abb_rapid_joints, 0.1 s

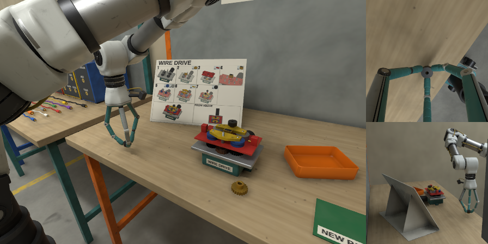R joints -53 143 55 127 -79 64 82, 367 -90 861, 0 0 -100, -100 4 0, 22, tips 0 -17 199, 16 8 199, -15 9 199. Torso joints 269. Base. Camera -4 -593 1205, 74 52 -42, 55 -83 -5
MoveAbsJ [-53.5,143.5,55.3,126.7,-78.8,64.2,82.3], vmax, fine, tool0;
g_MoveTo 21.8;
Set_thumb [0.0,-17.2,199.1];
Set_index [15.5,7.8,199.2];
Set_middle [-14.7,9.2,198.7];
Set_torso [268.5];
Set_base [0.0,0.0,0.0];

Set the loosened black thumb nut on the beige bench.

MoveAbsJ [-53.5,143.6,55.1,126.8,-79.0,64.1,83.1], vmax, fine, tool0;
g_MoveTo 7.0;
Set_thumb [0.0,-8.2,196.2];
Set_index [3.5,-0.2,194.2];
Set_middle [-3.7,3.2,194.7];
